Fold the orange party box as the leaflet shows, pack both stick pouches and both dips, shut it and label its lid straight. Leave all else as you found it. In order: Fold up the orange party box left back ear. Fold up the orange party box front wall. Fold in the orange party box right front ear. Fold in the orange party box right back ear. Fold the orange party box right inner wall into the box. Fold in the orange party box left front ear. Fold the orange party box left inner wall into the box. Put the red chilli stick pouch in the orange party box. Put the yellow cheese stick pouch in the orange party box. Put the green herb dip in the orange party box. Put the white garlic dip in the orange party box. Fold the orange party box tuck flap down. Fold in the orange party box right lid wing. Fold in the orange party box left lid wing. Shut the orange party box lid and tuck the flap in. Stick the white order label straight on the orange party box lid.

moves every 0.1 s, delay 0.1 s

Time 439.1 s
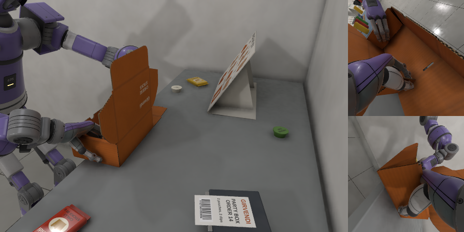C529 R447617403566574493524487596034t515522625i521571625m504572625r488572622e342600391 L469620457528595514531477592000t522461626i527448621m501455576r480382619e433584534

R500515499
R501518500 L500504500t504485495
R501519500i501499500 Lm500500498
R501520500 L501504500m500499497
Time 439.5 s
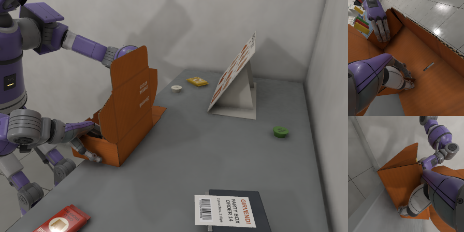C529 R447617403566575494524487596034t515522625i520571625m504572625r488572622e343600391 L469620457528595514531478592000t524460626i527447622m501455576r482382619e433584534

Ri501500501
R501520499
R501519499
hold
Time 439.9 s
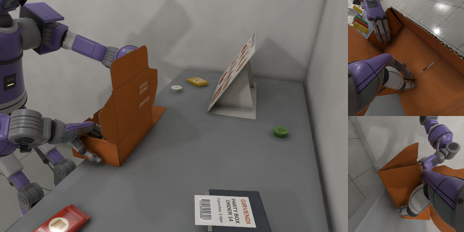C529 R447617404565575494524487596034t515522625i522571626m504572625r488572622e343600391 L468620457528595515531477592000t524460626i527448622m501454573r482382619e433584534

Ri499500500
hold
Rt500504500i499496500m500497500r500497500
R500517498498500495500t500506500i500494500m500495500r500494500
R500516498497500496500t500506500i500497500m500495500
